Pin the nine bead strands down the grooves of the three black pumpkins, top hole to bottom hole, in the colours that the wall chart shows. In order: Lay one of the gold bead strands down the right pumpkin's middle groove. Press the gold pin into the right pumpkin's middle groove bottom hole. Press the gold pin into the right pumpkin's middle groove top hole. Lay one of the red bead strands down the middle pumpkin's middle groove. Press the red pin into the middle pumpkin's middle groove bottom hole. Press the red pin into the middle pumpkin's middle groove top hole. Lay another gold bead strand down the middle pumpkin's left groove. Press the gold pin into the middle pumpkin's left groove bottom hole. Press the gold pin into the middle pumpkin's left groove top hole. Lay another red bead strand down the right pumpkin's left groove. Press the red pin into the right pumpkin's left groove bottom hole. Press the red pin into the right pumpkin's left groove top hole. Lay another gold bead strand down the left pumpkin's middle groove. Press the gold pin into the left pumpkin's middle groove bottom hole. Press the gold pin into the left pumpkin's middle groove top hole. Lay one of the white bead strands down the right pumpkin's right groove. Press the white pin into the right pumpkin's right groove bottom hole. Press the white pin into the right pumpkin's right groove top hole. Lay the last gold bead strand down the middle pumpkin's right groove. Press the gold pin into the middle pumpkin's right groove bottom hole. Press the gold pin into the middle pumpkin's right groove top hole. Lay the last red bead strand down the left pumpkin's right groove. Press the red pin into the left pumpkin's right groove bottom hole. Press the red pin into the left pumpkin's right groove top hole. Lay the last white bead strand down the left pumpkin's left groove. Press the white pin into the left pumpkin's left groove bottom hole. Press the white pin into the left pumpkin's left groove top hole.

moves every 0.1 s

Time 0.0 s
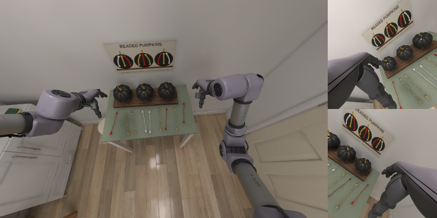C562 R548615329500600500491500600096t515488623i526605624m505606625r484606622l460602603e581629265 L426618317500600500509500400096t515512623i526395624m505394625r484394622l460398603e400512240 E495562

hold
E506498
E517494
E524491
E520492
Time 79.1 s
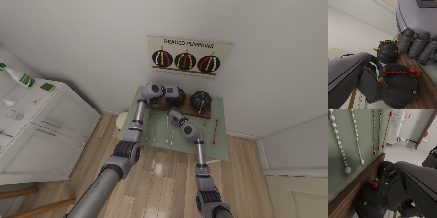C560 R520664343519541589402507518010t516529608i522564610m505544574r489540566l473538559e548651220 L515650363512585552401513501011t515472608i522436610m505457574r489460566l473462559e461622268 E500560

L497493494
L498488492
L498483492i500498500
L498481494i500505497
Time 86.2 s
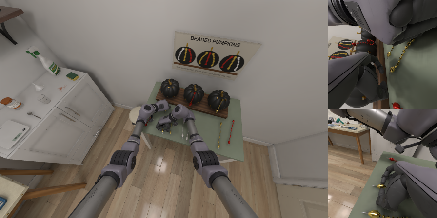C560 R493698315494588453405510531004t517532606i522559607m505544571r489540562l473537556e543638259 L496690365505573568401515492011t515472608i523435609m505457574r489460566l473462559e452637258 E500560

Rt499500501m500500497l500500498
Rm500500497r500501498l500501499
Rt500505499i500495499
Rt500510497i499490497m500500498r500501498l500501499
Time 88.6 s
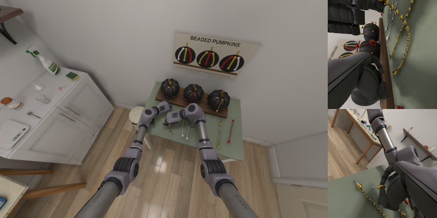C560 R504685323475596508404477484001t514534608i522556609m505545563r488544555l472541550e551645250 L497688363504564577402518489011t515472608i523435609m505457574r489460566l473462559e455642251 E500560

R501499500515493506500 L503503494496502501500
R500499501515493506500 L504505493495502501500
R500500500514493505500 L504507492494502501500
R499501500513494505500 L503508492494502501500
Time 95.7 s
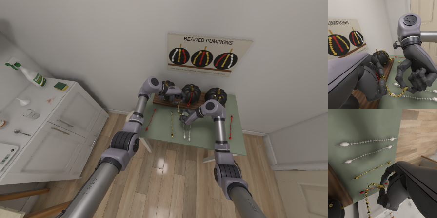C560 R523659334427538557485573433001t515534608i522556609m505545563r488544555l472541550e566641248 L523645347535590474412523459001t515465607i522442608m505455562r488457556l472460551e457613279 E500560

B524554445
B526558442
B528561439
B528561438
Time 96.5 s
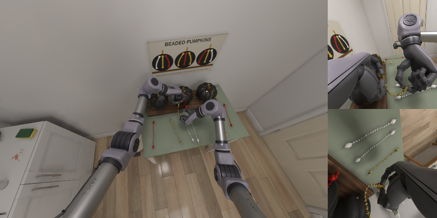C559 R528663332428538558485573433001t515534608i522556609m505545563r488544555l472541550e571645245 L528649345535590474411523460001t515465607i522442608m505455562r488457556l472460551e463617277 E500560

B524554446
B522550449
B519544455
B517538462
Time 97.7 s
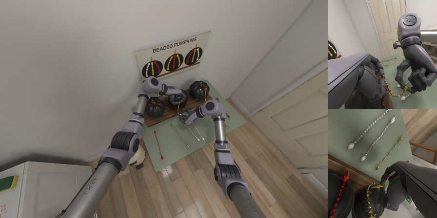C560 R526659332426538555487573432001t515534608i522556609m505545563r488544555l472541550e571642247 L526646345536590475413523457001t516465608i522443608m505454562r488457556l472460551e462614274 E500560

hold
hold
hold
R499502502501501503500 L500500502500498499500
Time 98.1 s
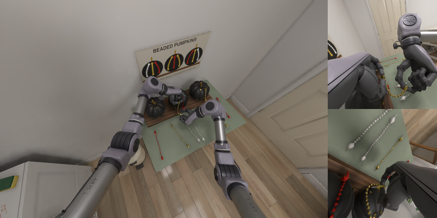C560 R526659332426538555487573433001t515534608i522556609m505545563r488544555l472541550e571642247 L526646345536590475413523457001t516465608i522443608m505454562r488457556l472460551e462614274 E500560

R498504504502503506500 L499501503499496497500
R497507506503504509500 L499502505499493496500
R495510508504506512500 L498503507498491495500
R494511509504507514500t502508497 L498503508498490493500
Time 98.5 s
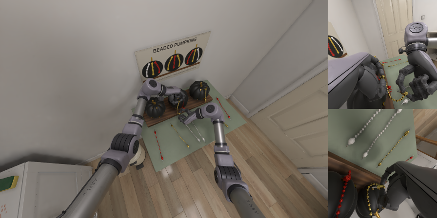C560 R525661335425526561473573437001t515534608i522556609m505545563r488544555l472541550e571643244 L525646348543587478419527448001t516465608i522443608m505454562r488457556l472460551e461616273 E500560

R494510508505507515500t502509496i499492496 L498503508498490493500
R494510508505508515500t502510496i499491496 L499502508499489493500t501494497
R494510509505508515500t502512495i499490495 L499503508498489493500
R493510508505508515500t503513494i499489494 L498504508498489494500t501493497i500506498
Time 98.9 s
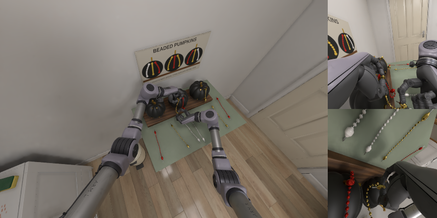C560 R522665339429505570451568445000t514535608i522556609m505545563r488544555l472541550e569646240 L525647351555582483431533435001t515465608i522443608m505454562r488457556l472460551e460621270 E500560

R493510508505509515500t503515493i499487493 L498503509498489494500t501494497i500505498
R494509508504509514500 L498504508499489493500t501494498
R494508508504508512500 L498505508499490494500
R496506507503507509500i499487492 L499504507499492495500t501493497i499506497
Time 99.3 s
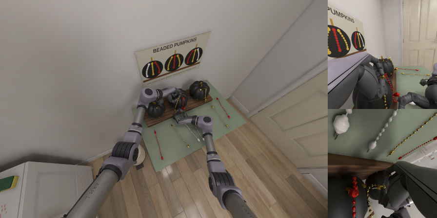C560 R520668343439486578431559457000t513536608i522555609m505545563r488544555l472541550e565647238 L525649355565575491446537424001t515465608i522443609m505454562r488457556l472460551e460625267 E500560

R497503505502505507500 L500503504499495497500t501494497
Rt504513494i499489494 L500502502
Rt504508496i499493496 L500500501500499500500
R500500501t504507497i500494497
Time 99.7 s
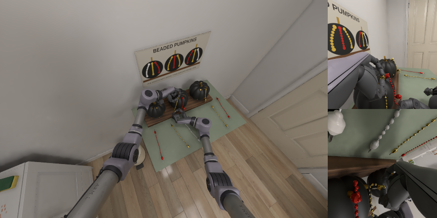C560 R519669345443481580426555461000t513535608i522555609m505545563r488544555l472541550e563648238 L524649357567574493451538421001t514465608i522443609m505454562r488457556l472460551e460626266 E500560

hold
hold
R499502503499497502500 L500503500
R499503505498494504500 L500505501
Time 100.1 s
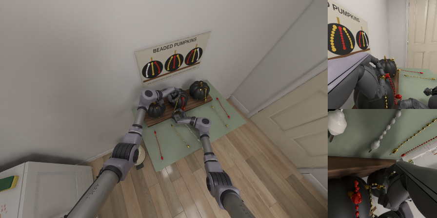C560 R519670345442481579426554459001t514535609i522555609m505545563r488544555l472541550e563647239 L525650357567574493451538421001t514465608i522443609m505454562r488457556l472460551e460626266 E500560

R499502506498495503500 L500504502
R500501505 L500503502
R500502502 L500503501
R500501502 L500502501
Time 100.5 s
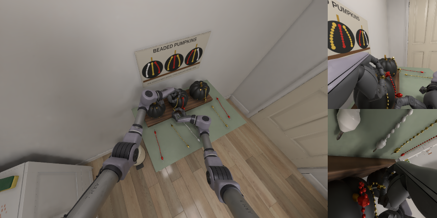C560 R519670347439481577427551455001t514535609i522555609m505545563r488544555l472541550e563644244 L525651357567574493451538421001t514465608i522443609m505454562r488457556l472460551e460625267 E500560

R500501502 L501501501
R500501502 L500501501
L500501500
hold
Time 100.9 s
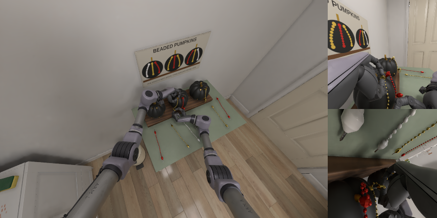C560 R519671348439481577427551455001t513535609i522555609m505545563r488544555l472541550e563644245 L525652358567574493451538421001t514465608i522443609m505454562r488457556l472460551e460624267 E500560

hold
hold
hold
R501499501 L500501501
R502499502 L500502501
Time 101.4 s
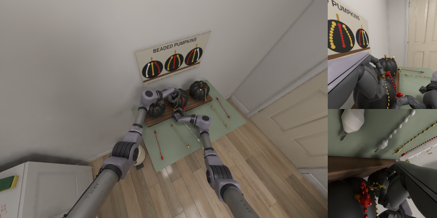C560 R519670348439481577427551455000t513535608i522555609m505545563r488544555l472541550e563644245 L525652358567574493451538421001t514465608i522443609m505454562r488457556l472460551e460624267 E500560

L500502501
R501500502t503508496i499493496 L500503502t502493497
R501500503t503510496i499491496 Lt502492497i499508496
R501500504t503511495i499490495 L501502502t502490496i499509495
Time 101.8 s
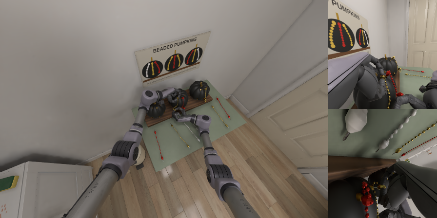C560 R519671348439481577427551455000t513535608i522555609m505545563r488544555l472541550e563643246 L525653358567574493451538421001t515465608i522443609m505454562r488457556l472460551e460624268 E500560

Rt504513494i499489494 L501503502t502489495i499510494
R502500503t504514494i499488493 Lt502488494i499512493
R502500504t505515493i499486492 Lt502489495i499510494
Lt502488495i499512494
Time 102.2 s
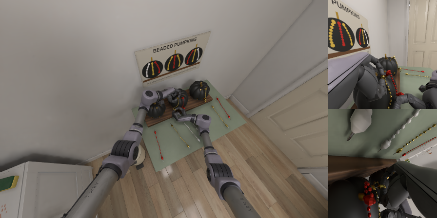C560 R519671349439481577427551455000t513536608i522556609m505545563r488544555l472541550e563643247 L525653359567574493451538421001t515464608i522443609m505454562r488457556l472460551e460623268 E500560

Lt503486494i499513493
hold
Li499513492
hold
R500500501 L500500501
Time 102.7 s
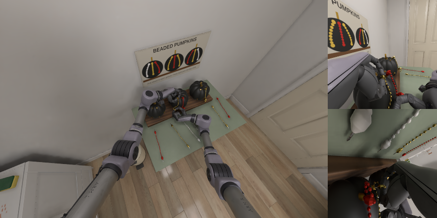C560 R517669348440481577427551455000t513536608i522556609m505545563r488544555l472541550e561641246 L523651357567574493451538422001t515464608i522443609m505454562r488457556l472460551e458621267 E500560

hold
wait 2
Rr500499500 Lt502488494i499511493
Rt504511494i499490494m500499502r500499502l500499502 Lt501495498i500505497
Rt503501498i500499498m500499506r500497506l500499504 Lt500501500i500500501
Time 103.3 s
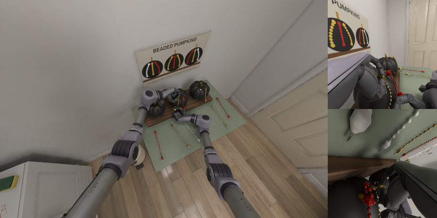C560 R519671349439481577427551455000t513536608i522556609m505544564r488543556l472540551e563643247 L525653359567574493451538421001t515464608i522443609m505454562r488457556l472460551e460623268 E500560

Rt503493501i501507500m500500508r500499507l501498507 Li500499500
Rt502492501i501509500m500501507r500498509l500499506 Lt500501500
Rt502492501i501509501m500500506r500499505l500499504 Lt500501500i500499499
Rt500496500i500504501m500499504r500499503l500499503 Lt500502500i500497500
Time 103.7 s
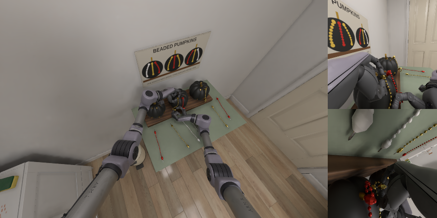C560 R519671349439481577427551455011t515528609i523565609m505544573r489540565l473538558e563643247 L525653359567574493451538421003t514466608i522441609m505454562r488457556l472460551e460623268 E500560

Rt500499499 Lt500506500i500493500m500501502r500501502l500501502
Ri500499500 L501499500t501506500m500501506r500501505l500501504
Lt501504500i500497500r500501505l500501504
Lm500500506r500501505l500501505
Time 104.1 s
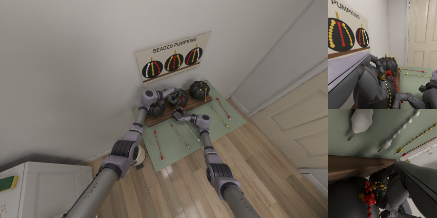C560 R519671349439481577427551455011t515528608i523565610m505544574r489540566l473538560e563643247 L525653359567574493451538421011t515472608i523435610m505456568r488458560l473461555e460623268 E500560

R500499500498502501500 L499499499502500501500m500500505r500501505l500501504
R500499499496505502500t500500501 L499498499504501503500m500501505r500501505l500501504
R500499496493508503500t500499501 L499495497507502507500r500501503
R499498493491511504500 L498489495510503510500
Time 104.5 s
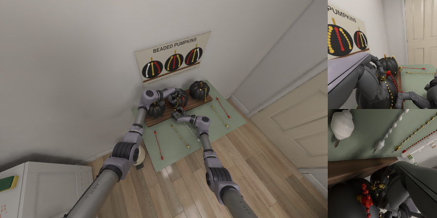C560 R520671349447486584421545458011t515528608i523565610m505544574r489540566l473538560e562645243 L524651358561579499446540426011t515472608i523435610m505457573r489460566l473462559e461625266 E500560

R498498491490513505500 L496489495512503511500m500500501
R498498491490514505500 L495490498512504511500
R500497494490514505500 L494492504512504511500
R501496497490514505500 L492491510513504512500
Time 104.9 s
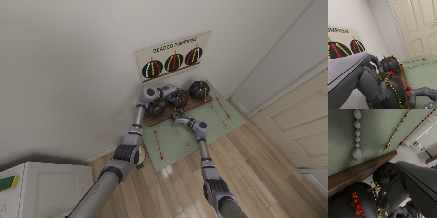C560 R520670346467497594410533470011t515528609i522565610m505544574r489540566l473538560e559650231 L521648359547588511435543437011t515472608i523435610m505457574r489460566l473462559e461627264 E500560

R502497499490514505500 L490493512513503512500
R503497499490514506500 L489494515513503512500
R504496499490514506500 L490502519512504511500
R503496500490513505500 L491510524512504511500
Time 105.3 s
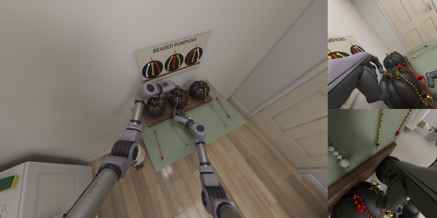C560 R522669346488510599403522486011t515528609i522565610m505544574r489540566l473538560e556652225 L516647367532591526425541449011t515472608i523435610m505457574r489460566l473462559e460623268 E500560

R503496501490513505500 L493516525513503512500
R504496500490514505500 L496518523513503511500
R503497500490514505500 L499514516510502509500
R502498501490513505500 L500507508507501507500
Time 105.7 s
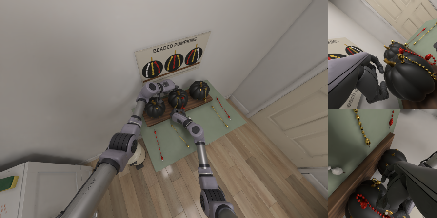C560 R524668346507525596401514504011t515528609i522565610m505544574r489540566l473538560e555653222 L514654376520589540417537459011t515472608i523435610m505457574r489460566l473462559e460616274 E500560

R501499501490513506500 L500503503504501504500
R501500500490513506500
R500500500491511504500 L500503500
R500500500493508503500 L500506500
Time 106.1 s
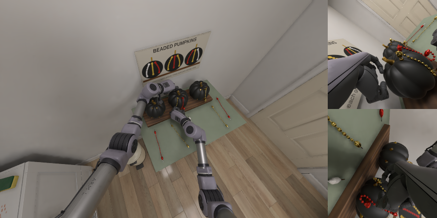C560 R525668346522539589402508520011t515528609i522565610m505544574r489540566l473538560e553653222 L514655376518589542416536460011t515472608i523435610m505457574r489460566l473462559e460615274 E500560

R501501502496504502500 L500508499
R502502505499502501500 L499508498
R501503506 L499507498
R501502506 L499506498
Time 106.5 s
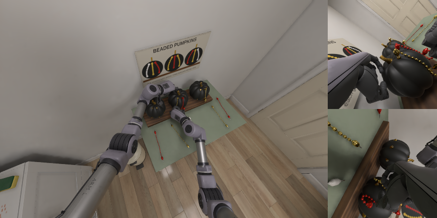C560 R526669347524541588403507523010t515528609i522563607m505544574r489540566l473538560e552653223 L514657376519589542416537460011t515472608i523434609m505457574r489460566l473462559e460616273 E500560

R502503507 L500506498
R502503508i500503503
R503503509i500504505 Li500502501
R504504510i500505506
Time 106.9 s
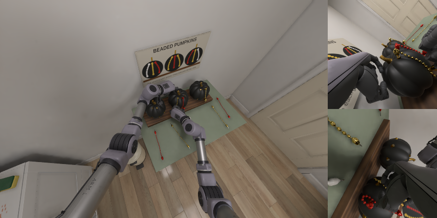C560 R524668348524542588403507523010t515528609i522562607m505544574r489540566l473538560e550650224 L512655375519589542416537461012t515472608i523434609m505457574r489460566l473462559e458614272 E500560

Ri500505505 Li500503501
Ri500506506
R503501502i500507507 L501504499
R502498497i500508507 L501501499
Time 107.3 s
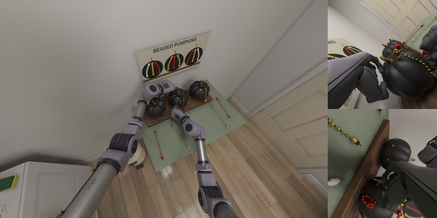C560 R526670349523542588403507522010t515528609i522563609m505544574r489540566l473538560e553652225 L514657376519589542416537460011t515472608i522435609m505457574r489460566l473462559e460616273 E500560

R499495488i500508506 L501493498501503502500
R496491480 L502483495502506504500
R495491479i500502500 L503480490503509506500i500499500
R496494486i500496497 L504485486504511507500
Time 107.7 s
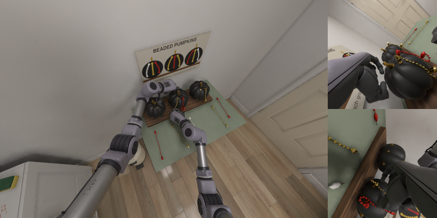C560 R524666341524541588403507523014t515528609i523569613m505544574r489540566l473538560e551653218 L515650373517588544410532471010t515472608i522436610m505457574r489460566l473462559e460617273 E500560

R498497492t500501500i499495496 L505489484505513508500
L505491484505514509500
L505494484505514509500
L505497484505514509500
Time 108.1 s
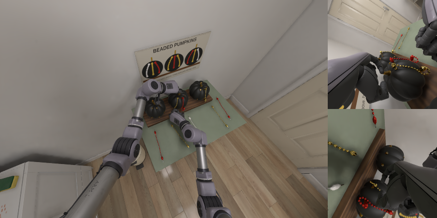C560 R524666340524541588403507523011t515528609i522565610m505544574r489540566l473538560e551654216 L517647366515587548402521492011t515472608i522436610m505457574r489460566l473462559e462620270 E500560

R500500500 L505501483504514509500
L505504484504513508500
L504505487503512507500
L503504490502509505500
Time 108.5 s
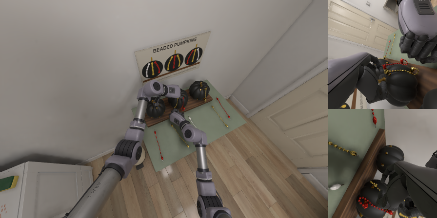C560 R524666340524541588403508523011t515529609i522565610m505544574r489540566l473538560e551654216 L519648360514585550401509512011t515472608i522436610m505457574r489460566l473462559e464622268 E500560

L502502495
L501501498500501501500
hold
hold
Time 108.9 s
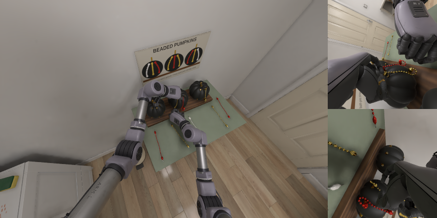C560 R524666340524541588403507523011t515529609i522565610m505544574r489540566l473538560e550654216 L519648359514585551401507514011t515472608i522436610m505457574r489460566l473462559e465622268 E500560

L500503502501500500500
L500505503
L501505503
L501505503
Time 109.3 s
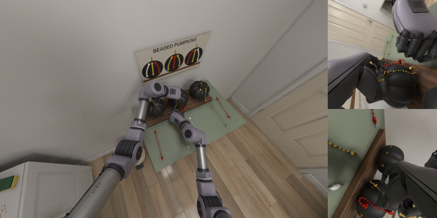C560 R524666340524541588403507523011t515529609i522565610m505544574r489540566l473538560e551654216 L520650360514585551401508514010t515472608i522437609m505457574r489460566l473462559e465622268 E500560

L501506503
L501507503i500498501
L501508503i500497503
L500508503i500496504
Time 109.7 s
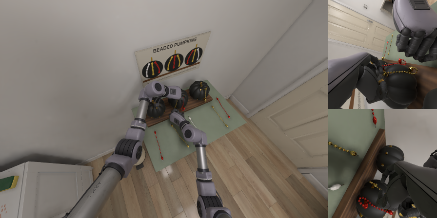C560 R524666340524541588403507523011t515529609i522565610m505544574r489540566l473538560e551654216 L520651361515585551401508514009t515472608i522438606m505457574r489460566l473462559e465621269 E500560

L500508504i500495505
L500508504i500495505
Li500494505
L499506502500500501500
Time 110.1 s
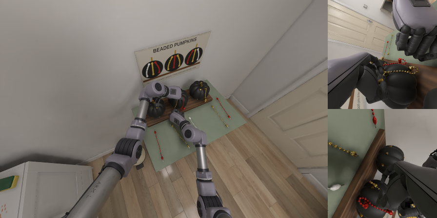C560 R522664338524541588403507524011t515529609i522565610m505544574r489540566l473538560e548652215 L519650360515585551402508515010t515472608i522438607m505457574r489460566l473462559e462618268 E500560

Li500493506
hold
L498502500i500493506
L497498497i501492506
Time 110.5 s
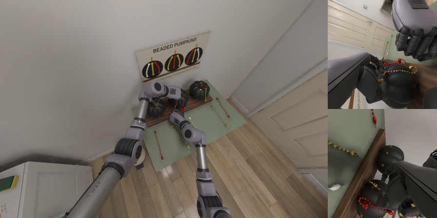C560 R524666340524541588403507523011t515529609i522565610m505544574r489540566l473538560e551654216 L520651361515585551401508515010t515472608i522436609m505457574r489460566l473462559e464620269 E500560

L497492494
L497487492
L498483493i500500499
L498481494i500505497
